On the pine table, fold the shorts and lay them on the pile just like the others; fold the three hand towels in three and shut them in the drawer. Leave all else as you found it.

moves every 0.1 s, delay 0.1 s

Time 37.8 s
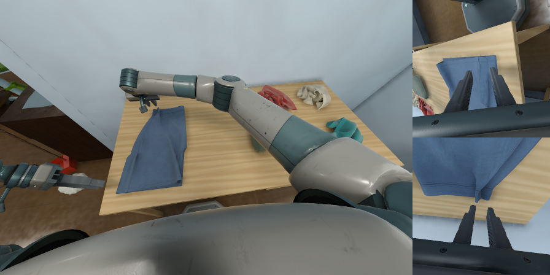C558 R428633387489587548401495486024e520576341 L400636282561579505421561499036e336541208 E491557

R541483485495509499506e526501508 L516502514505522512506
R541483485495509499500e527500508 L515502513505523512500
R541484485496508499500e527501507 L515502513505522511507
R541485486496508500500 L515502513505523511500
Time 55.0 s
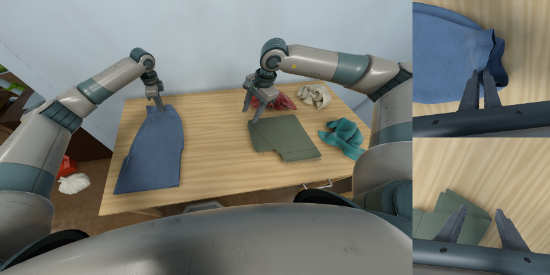C558 R549621355500600500452500588060e628558325 L439637380499600502485498599008e385579313 E491557

L503469478510500501500
L503472478510500501500
L503473478509500501500
L503475477509500501500
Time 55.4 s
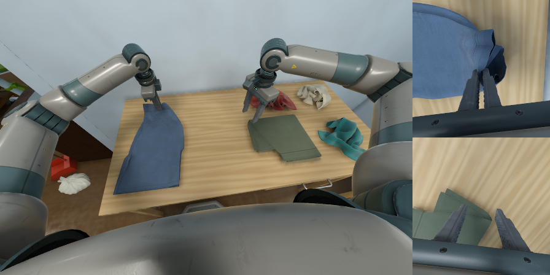C558 R549621355500600500452500588060e628558325 L440628374498599514485486598008e379577309 E491557

L503476476509500502500
L503478475509501502500
L503479474509501502500
L503480474509500501500
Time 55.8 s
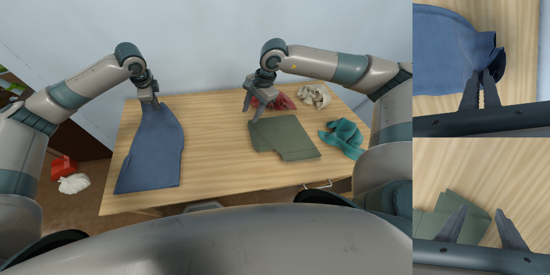C558 R549621355500600500452500588060e628558325 L441621367496597523485476596008e374575306 E491557

L503482475509500501500e488490493
L502487481e490490495
Le495493498
hold
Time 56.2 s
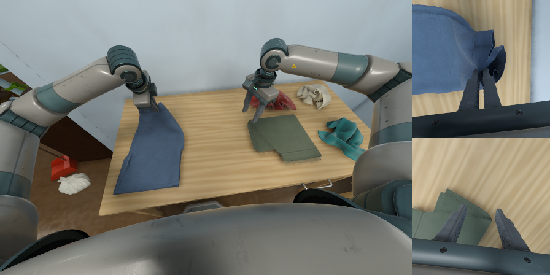C558 R549621355500600500452500588060e628558325 L442615360495594533485467593008e370573304 E491557

hold
L500499499501500500500
hold
hold
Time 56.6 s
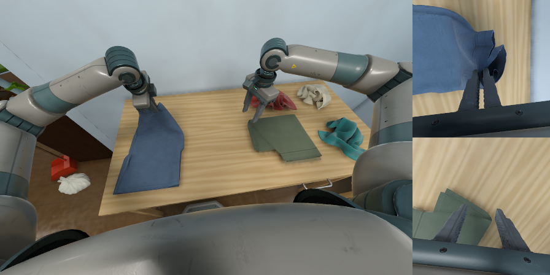C558 R549621355500600500452500588060e628558325 L442614359495594533486466593008e370572304 E491557

L500499498
hold
hold
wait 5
B498500500
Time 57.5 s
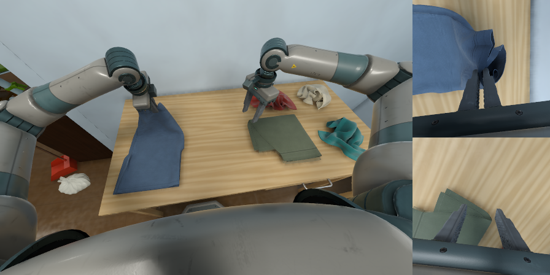C558 R549621355500600500452500588060e628558325 L442615359495594534486466593008e370572304 E491557

B491500500
B478500500
B464500500
B452500500
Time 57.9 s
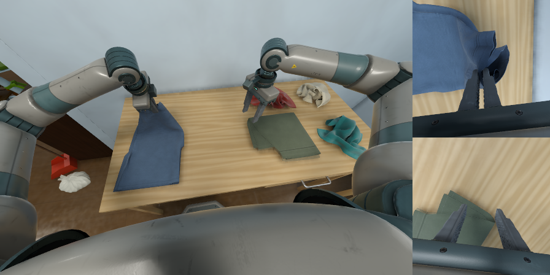C558 R549621354501600499452501588060e628557325 L442615358495594533485466593008e370572303 E491557

B443500500
B438500500
B437500500
B440500501
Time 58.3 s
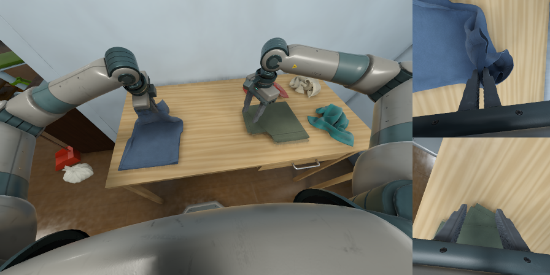C558 R549620355500600500452500588060e628557329 L442614359495594534486465593008e369572307 E491557

B445500501
B454500500
B465500499
B478500500
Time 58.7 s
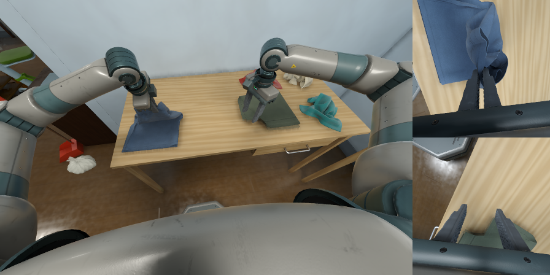C558 R549620356500600500453500588060e628558329 L442614360495594534486465593008e369572307 E491557

B491500500
hold
hold
hold
